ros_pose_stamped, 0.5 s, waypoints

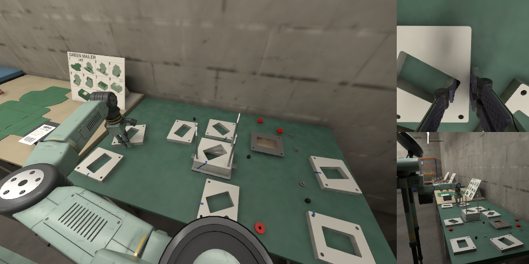R 584 502 18, 0 0 -100, -91 -40 0, 20. Base. Camera 233 23 570, 67 20 -71, 28 -96 0
pose: {position: {x: 0.5839, y: 0.5022, z: 0.0181}, orientation: {x: -0.838, y: 0.546, z: 0.000, w: 0.000}}
gripper: {position: 0.0200}
base: {forward: 0.0000, left: 0.0000, turn_left: 0.000}

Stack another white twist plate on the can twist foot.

pose: {position: {x: 0.5989, y: 0.4188, z: 0.1311}, orientation: {x: -0.957, y: 0.291, z: -0.003, w: 0.000}}
gripper: {position: 0.0000}
base: {forward: -0.0001, left: 0.0000, turn_left: 0.000}
